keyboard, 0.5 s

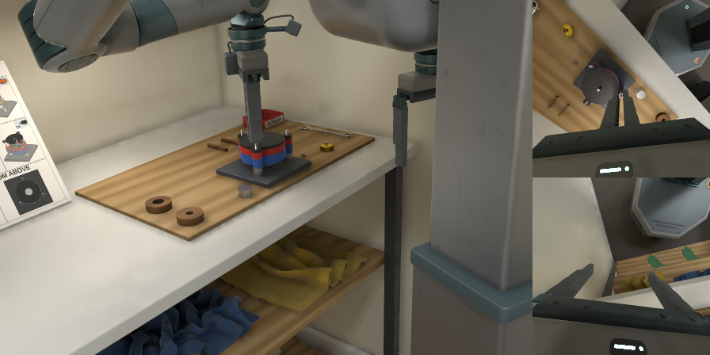R 295 454 1152, 0 100 0, -89 0 -45, 128. L -46 380 1112, 0 100 0, 18 0 -98, 9. Base. Camera 486, -3 39 92, 100 7 0

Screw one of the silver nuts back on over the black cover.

L> f11 e3 x3
